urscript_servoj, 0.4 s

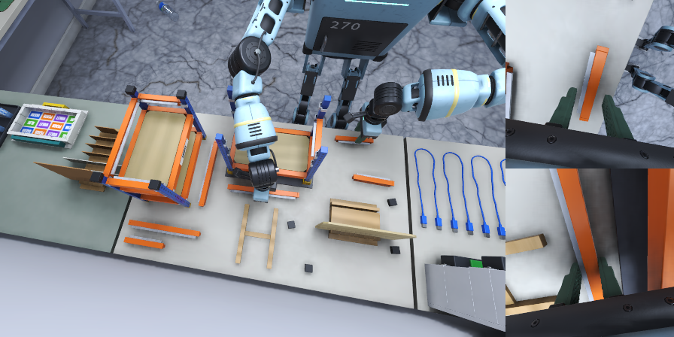R joints 111 17 -123 43 -66 65 -70, 658 -240 18, 1 0 -100, -100 -5 -1, 26. L joints 118 24 -113 114 -95 69 5, 397 73 65, 0 0 -100, -100 -7 0, 39. Torso joints 436. Base. Camera 859 -201 834, -33 -11 -94, -18 98 -5
servoj([1.9356, 0.2909, -2.1406, 0.7591, -1.1595, 1.1366, -1.2275]) # right
rq_move(196) # right
servoj([2.0628, 0.4124, -1.9723, 1.9938, -1.6515, 1.2009, 0.0792]) # left
rq_move(165) # left
set_torso([0.436])
set_base([0.000, 0.000, 0.0000])

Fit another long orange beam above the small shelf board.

servoj([1.9775, 0.3118, -2.1389, 0.8085, -1.1628, 1.1558, -1.2053]) # right
rq_move(255) # right
servoj([2.0630, 0.4128, -1.9724, 1.9957, -1.6523, 1.2009, 0.0808]) # left
set_base([0.000, 0.000, -0.0001])
